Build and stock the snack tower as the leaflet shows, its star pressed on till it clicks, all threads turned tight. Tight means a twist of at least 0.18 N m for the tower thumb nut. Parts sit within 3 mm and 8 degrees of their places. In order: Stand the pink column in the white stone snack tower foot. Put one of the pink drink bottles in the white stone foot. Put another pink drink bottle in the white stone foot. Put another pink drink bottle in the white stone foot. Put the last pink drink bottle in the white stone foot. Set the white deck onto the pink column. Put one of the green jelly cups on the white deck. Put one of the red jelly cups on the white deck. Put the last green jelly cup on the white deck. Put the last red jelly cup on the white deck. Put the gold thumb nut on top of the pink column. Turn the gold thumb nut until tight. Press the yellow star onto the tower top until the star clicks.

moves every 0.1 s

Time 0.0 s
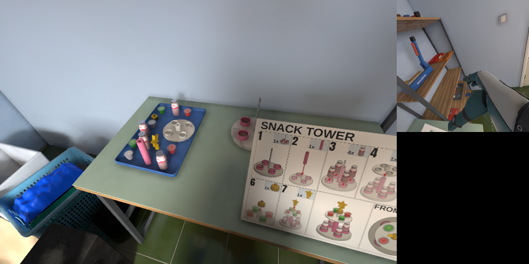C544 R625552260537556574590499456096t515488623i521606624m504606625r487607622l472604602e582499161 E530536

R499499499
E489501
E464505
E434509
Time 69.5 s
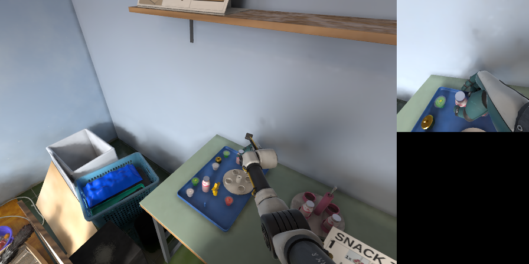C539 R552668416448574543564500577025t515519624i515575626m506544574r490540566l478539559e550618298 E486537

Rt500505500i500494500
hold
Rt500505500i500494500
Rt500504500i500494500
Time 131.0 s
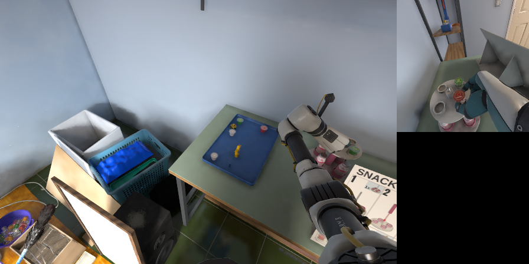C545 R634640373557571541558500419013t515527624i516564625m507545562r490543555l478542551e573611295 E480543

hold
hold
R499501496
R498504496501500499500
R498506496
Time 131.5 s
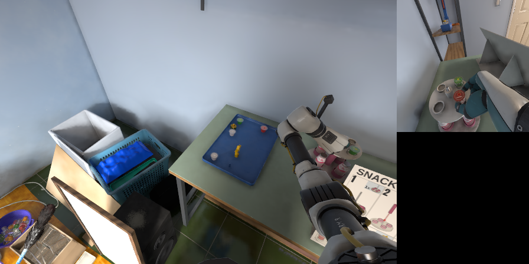C545 R633641373558570542558500419013t515527624i516564625m507545562r490543555l478542551e573611295 E480543

R499506497
R499506497
R499505497
R499503497
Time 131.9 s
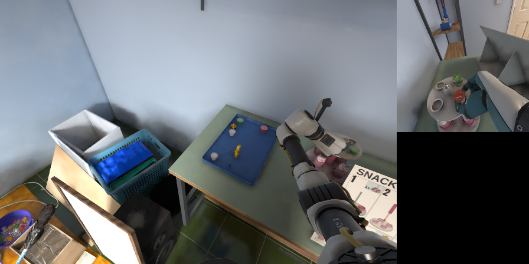C545 R633645373558570542558500419013t515527624i516564625m507545562r490543555l478542551e572612295 E480543

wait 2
Rt500508498i501493498
Rt500503500i500497500
Rt500499500i500501500
Rt500497500i500503500
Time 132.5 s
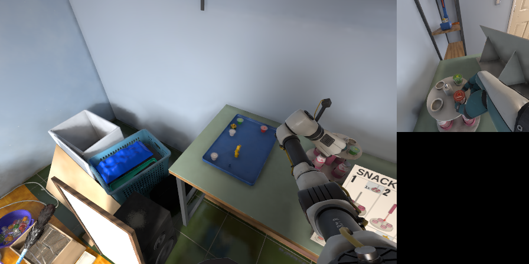C545 R633645373558570542558500419014t515526624i515565625m507545562r490543555l478542551e572612295 E480543

Rt500495500i500505500
Rt500489500i500512500m500499505r500498504l500498504
Rt500492500i500510500m500498507l500499503
Rt500495500m499499509r500498507l501498506
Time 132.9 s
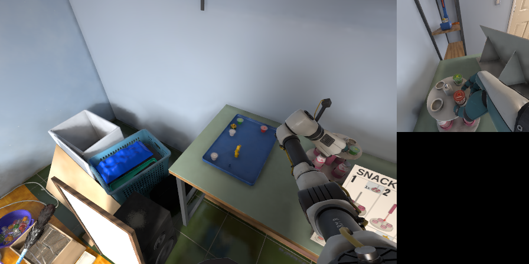C545 R633645373558570542558500419028t515517624i515576625m507544566r490542558l478541553e572612295 E480543

Rl500500503
Rm500500505r500500503l500500503
Rm500500503r500500502l500500502
Rr500500502
Rr500500502
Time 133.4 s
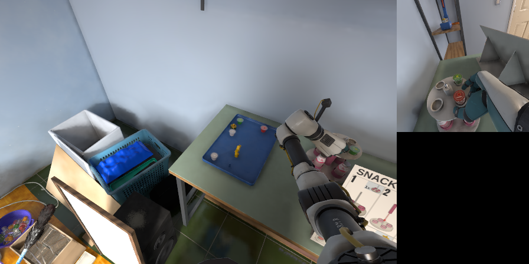C545 R633645373558570542558500419029t515516624i515578625m506543574r490541564l478540558e572612295 E480543

Rr500500502l500500501
hold
Rr500499501
R498497496l501499501
R495490495
R492481494
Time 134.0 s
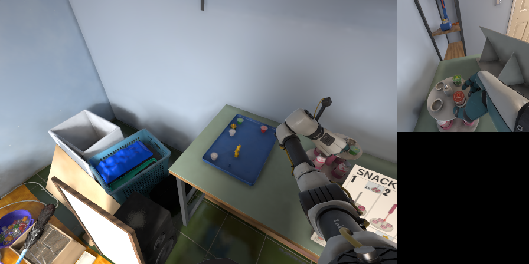C545 R632642373558570542559500419029t515516624i515578625m506543574r490540566l479539559e572612294 E480543

R490472493
R488468493
R489472493
R492479494
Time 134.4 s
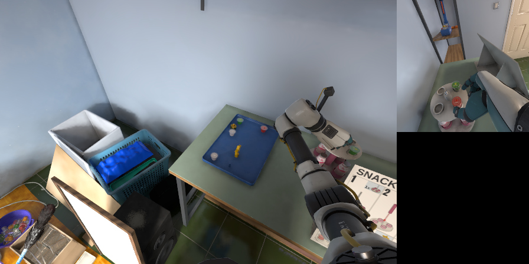C545 R628631371558570542559500419029t515516624i515578625m506543574r490540566l479539559e575612292 E480543

R495488496
hold
hold
hold
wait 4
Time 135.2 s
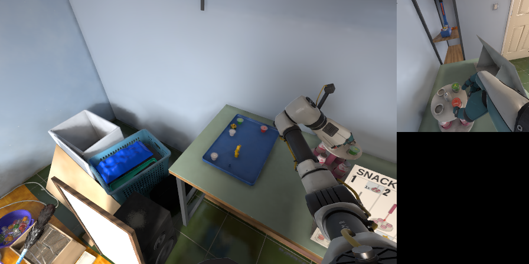C545 R627629371558570542558500419029t515516624i515578625m506543574r490540566l479539559e576611292 E480543

R489491493500495500500
R478483490500489500500
R467482493501484500500
R459486500500482500500
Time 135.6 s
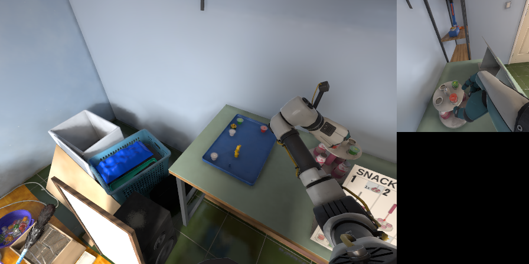C545 R617623369550570552572501430029t515516624i515578625m506543574r490540566l479539559e579614286 E480543

R455493508500481500500
R455499513500481500500
R457503516500481500500
R457504517500480500500
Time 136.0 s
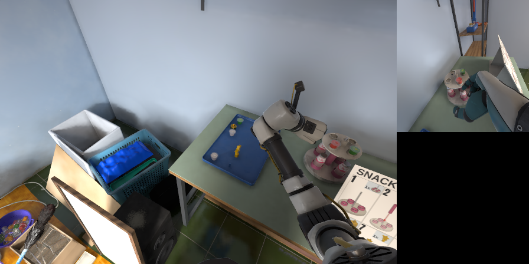C545 R598623376533570563588500453029t515516624i515578625m506543574r490540566l479539559e571620284 E480543

R458506518501480500500
R458507519501481500500
R459507520501481499500
R460508520501481499500
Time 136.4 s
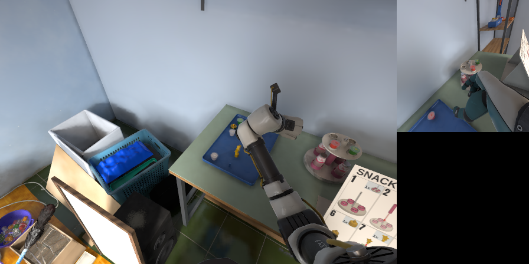C545 R580626385515570570598500479029t515516624i515578625m506543574r490540566l479539559e560626283 E480543

R459509520500480500500
R459508521500480500500
R459507521501481500500
R460507520501481500500
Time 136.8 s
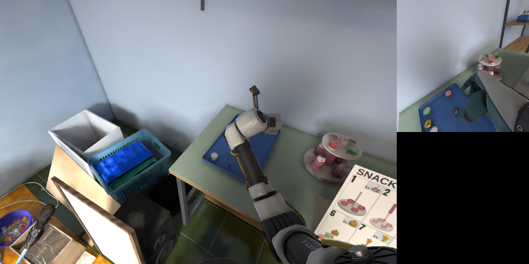C545 R562630394495570571600500507029t515516624i515578625m506543574r490540566l479539559e551628283 E480543

R459508520500480501500
R459507520500480501500
R458507520500481500500
R459505520501481500500
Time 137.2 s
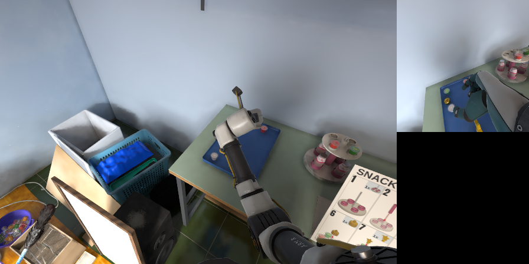C545 R543633403476570567594500534029t515516624i515578625m506543574r490540566l479539559e542628285 E480543

R458505520501480500500
R458505519501480500500
R458505518500481500500
R459504518500482501500
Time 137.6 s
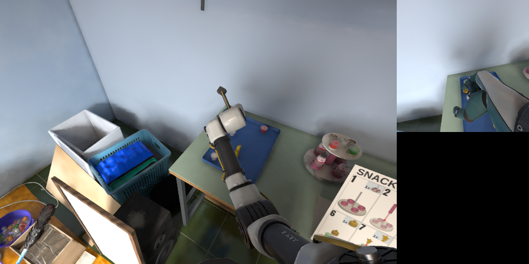C545 R525635411458570558580500559029t515516624i515578625m506543574r490540566l479539559e535625290 E480543

R464502516500484501500
R472501511500487500500
R484500505500493500500
hold
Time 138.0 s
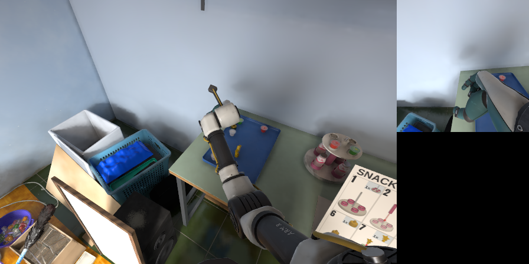C545 R515636416449570551571500571029t515516624i515578625m506543574r490540566l479539559e530622294 E480543

hold
hold
B502497498
B507488493
B515475487
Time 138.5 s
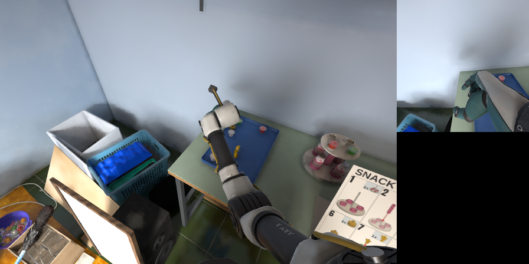C545 R516635416449570551571500571029t515516624i515578625m506543574r490540566l479539559e532622296 E480543

B521463481
R503503503 B525454476
R502502500500499500500 B527451475
B527453475
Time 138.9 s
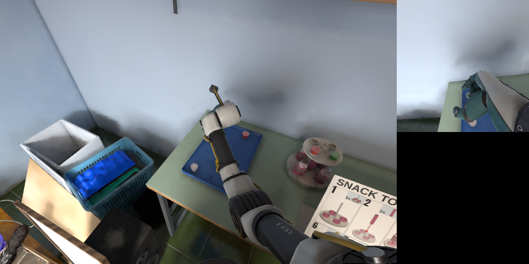C545 R516637416449570550571500571029t515516624i515578625m506543574r490540566l479539559e531621294 E480543

B524459477
R501495495 B518468482
B512479489
hold
